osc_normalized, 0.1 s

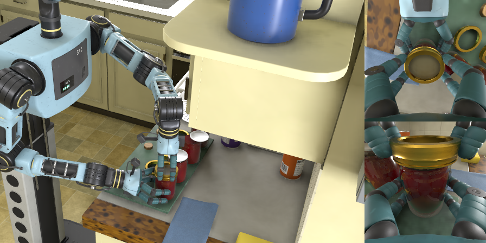R 502 -96 44, 89 40 -21, 41 -91 0, 61, tips 19 -38 131, 19 39 131, -19 39 131, -19 -40 131. L 504 -95 122, 0 0 -100, -39 92 0, 58, tips 19 36 131, 19 -38 131, -19 -39 131, -19 36 131. Base. Camera 905 -1123 1041, -28 78 -56, 93 37 7

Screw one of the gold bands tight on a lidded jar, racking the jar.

[0.000, 0.000, 0.000, 0.000, 0.000, 0.000, 0.17, 0.000, 0.000, 0.000, 0.000, 0.000, 0.000, 0.000, 0.000, 0.000, 0.000, 0.000, 0.000, 0.002, 0.000, -0.004, 0.000, 0.000, 0.000, 0.22, 0.000, 0.000, 0.000, 0.000, 0.000, 0.000, 0.000, 0.000, 0.000, 0.000, 0.000, 0.000, 0.000, 0.000, 0.000]
